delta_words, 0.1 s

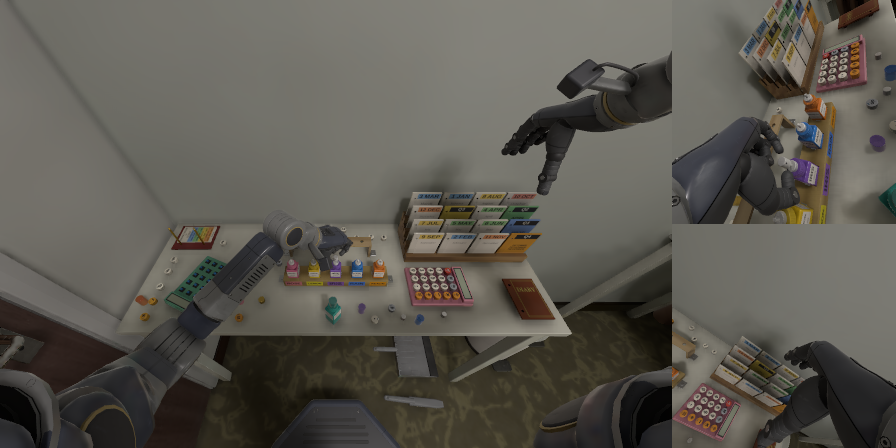R 342 259 371, 0 100 0, 0 0 100, 96, tips 15 -12 123, 21 106 124, 4 106 125, -13 107 122, -28 104 102. L -2 586 391, 4 100 2, -78 4 -62, 15, tips 17 -26 106, 18 -67 108, 6 -44 70, -10 -40 62, -21 -39 56. Base. Head 0 48. Camera 694, 0 74 67, 100 0 0

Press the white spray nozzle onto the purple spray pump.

L right 0 close 1t500500500i500499500m500500504r500500502l501501502 B500500500 E500500
